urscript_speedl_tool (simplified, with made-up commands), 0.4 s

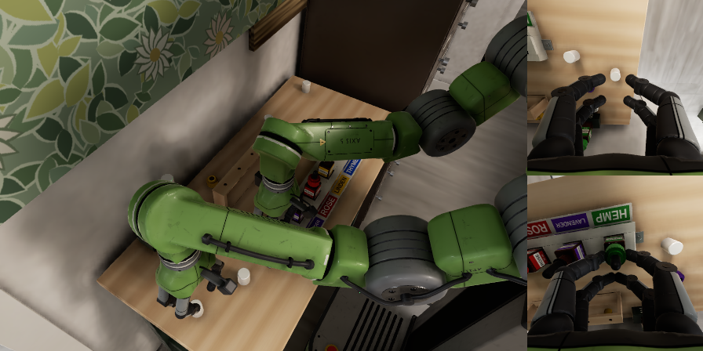R 38 677 408, 1 100 0, -63 0 -77, 22, tips 17 -18 147, 18 20 147, -18 5 142, -18 -6 143. L -110 623 234, 0 100 0, -53 0 -85, 28, tips 18 22 147, 18 -22 147, -18 -22 147, -18 22 147. Base. Camera 763, 1 78 62, 100 -2 0

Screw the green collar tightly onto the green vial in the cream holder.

right: speedl(in_tool([0.000, -0.006, 0.002, 0.01, 0.01, 0.32]), a=5)
right: rq_move(240)
right: set_thumb([0.000, 0.000, 0.000])
right: set_index([0.000, 0.004, 0.003])
right: set_middle([0.000, 0.005, 0.002])
right: set_ring([0.000, -0.003, 0.003])
left: speedl(in_tool([0.000, 0.000, 0.000, 0.00, 0.00, 0.00]), a=5)
left: rq_move(200)
left: set_thumb([0.000, 0.000, 0.000])
left: set_index([0.000, 0.000, 0.000])
left: set_middle([0.000, 0.000, 0.000])
left: set_ring([0.000, 0.000, 0.000])
set_base([0.000, 0.000, 0.000])
